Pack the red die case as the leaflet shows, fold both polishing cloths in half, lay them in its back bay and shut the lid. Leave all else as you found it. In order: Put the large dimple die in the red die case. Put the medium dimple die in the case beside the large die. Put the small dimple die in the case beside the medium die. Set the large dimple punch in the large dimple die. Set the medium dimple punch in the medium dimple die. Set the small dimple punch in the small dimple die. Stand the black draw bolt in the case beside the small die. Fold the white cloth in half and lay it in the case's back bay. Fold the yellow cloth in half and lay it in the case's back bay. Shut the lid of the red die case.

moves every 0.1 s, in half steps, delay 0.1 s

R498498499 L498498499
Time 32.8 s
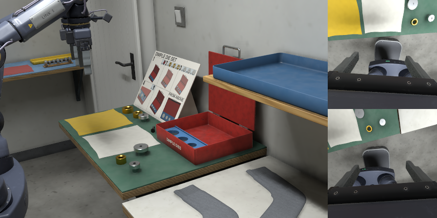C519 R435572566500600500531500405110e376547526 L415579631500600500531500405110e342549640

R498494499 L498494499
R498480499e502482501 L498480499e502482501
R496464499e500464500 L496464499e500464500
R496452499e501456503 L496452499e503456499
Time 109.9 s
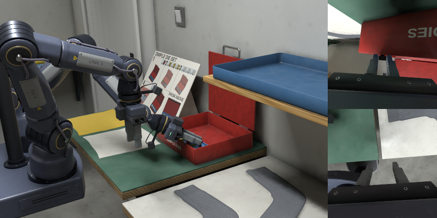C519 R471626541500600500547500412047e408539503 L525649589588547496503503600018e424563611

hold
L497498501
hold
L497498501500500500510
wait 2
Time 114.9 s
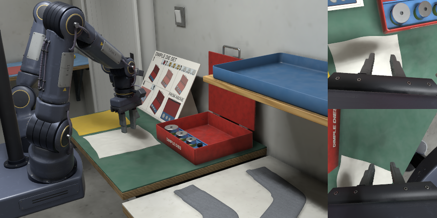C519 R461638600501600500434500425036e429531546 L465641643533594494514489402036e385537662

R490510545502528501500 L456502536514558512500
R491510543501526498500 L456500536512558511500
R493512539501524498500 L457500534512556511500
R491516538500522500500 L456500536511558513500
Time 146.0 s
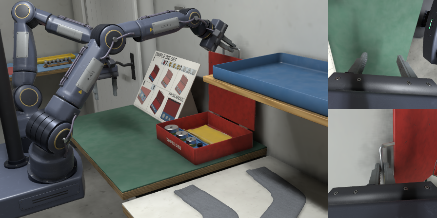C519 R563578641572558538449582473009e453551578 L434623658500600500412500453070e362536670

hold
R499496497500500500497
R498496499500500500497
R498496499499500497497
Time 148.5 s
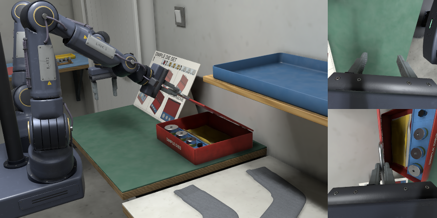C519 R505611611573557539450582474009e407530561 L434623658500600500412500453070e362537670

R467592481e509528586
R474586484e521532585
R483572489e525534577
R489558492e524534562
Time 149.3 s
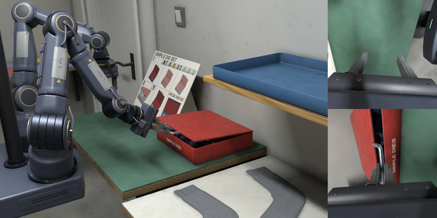C519 R495644606573557539450582473009e414543593 L434623658500600500412500453070e362536670

R497522496e511520522
Re504506505
hold
hold
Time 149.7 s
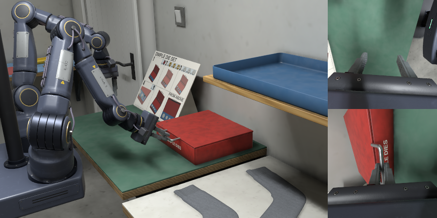C519 R495650606573557538450582473009e417548598 L434623658500600500412500453070e362537670

R499498497500500500515
hold
hold
hold
hold
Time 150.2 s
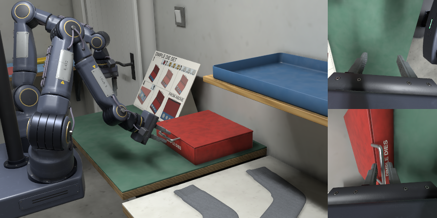C519 R495650606573557538450582473024e417548598 L434623658500600500412500453070e362537670

hold
R491494495
R477482488
R466470480500500500540e463470467
R460460477502500501540e450462453 L497498496
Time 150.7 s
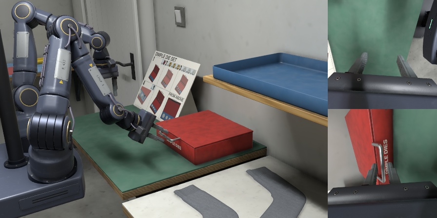C519 R492647604573557538450582473024e415546596 L434623658500600500412500453070e362537670

R456446477500500500540e435452430
R452430475500500500539e416446397
R457432475e415456390
R466450480e432476410
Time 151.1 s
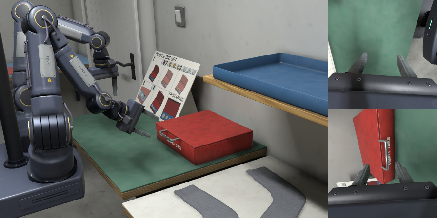C519 R482635599572557539449582473064e401536580 L434623658500600499412500453070e362536670

R479470489e456490445
hold
hold
hold
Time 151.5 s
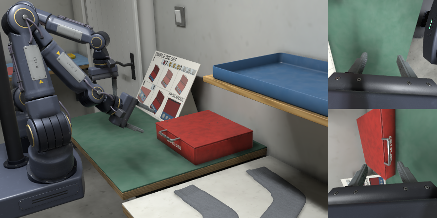C519 R479629597572557539449582473070e391532566 L434623658500600500412500453070e362537670

hold
hold
hold
hold
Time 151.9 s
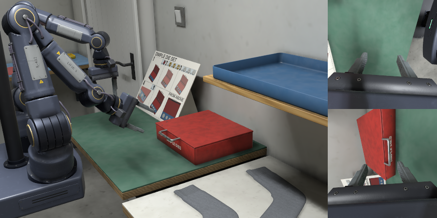C519 R479629597572557538449582473070e391532567 L434623658500600500412500453070e362537670

hold
hold
hold
hold
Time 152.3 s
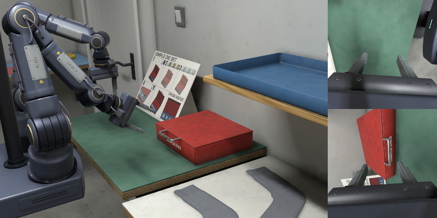C519 R479629597572557538449582473070e391532567 L434623658500600500412500453070e362537670

hold
hold
hold
hold
hold
hold
hold
hold
R499498497
done
